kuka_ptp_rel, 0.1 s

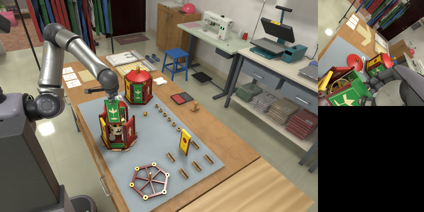R joints 144 10 -122 132 -117 95 40, 91 -406 344, 1 0 -100, 98 -20 1, 7, tips 12 27 105, 19 48 105, 4 47 105, -8 36 47. Torso joints 832. Base. Camera -678 -356 931, 73 -27 -63, -31 -95 5

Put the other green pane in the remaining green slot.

PTP_REL {A1 0.32, A2 1.75, A3 1.88, A4 1.40, A5 1.72, A6 -2.18, A7 -2.41}
GRIP(0.0)
